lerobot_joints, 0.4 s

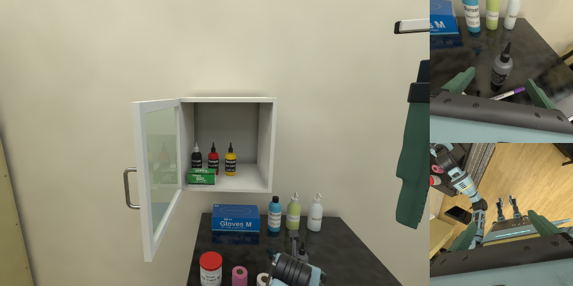R joints 150 6 -74 79 -47 113 -91, 299 19 525, 0 0 -100, 0 -100 0, 110. L joints 49 -8 11 84 -22 -59 7, 689 312 77, 78 26 -56, 31 -95 -2, 110. Torso joints 477. Camera 126 70 591, 65 73 -22, 75 -66 0
{"right_j1.pos": 150.4, "right_j2.pos": 5.7, "right_j3.pos": -73.9, "right_j4.pos": 79.1, "right_j5.pos": -47.4, "right_j6.pos": 112.9, "right_j7.pos": -90.9, "right_grip.pos": 100, "left_j1.pos": 49.3, "left_j2.pos": -8.4, "left_j3.pos": 11.0, "left_j4.pos": 83.8, "left_j5.pos": -21.6, "left_j6.pos": -58.9, "left_j7.pos": 6.9, "left_grip.pos": 100, "t1.pos": 477.0}

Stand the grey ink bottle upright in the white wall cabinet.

{"right_j1.pos": 150.4, "right_j2.pos": 5.7, "right_j3.pos": -73.9, "right_j4.pos": 79.1, "right_j5.pos": -47.4, "right_j6.pos": 112.9, "right_j7.pos": -90.9, "right_grip.pos": 100, "left_j1.pos": 56.1, "left_j2.pos": -4.8, "left_j3.pos": 12.4, "left_j4.pos": 67.5, "left_j5.pos": -20.6, "left_j6.pos": -50.6, "left_j7.pos": 9.1, "left_grip.pos": 68, "t1.pos": 477.1}
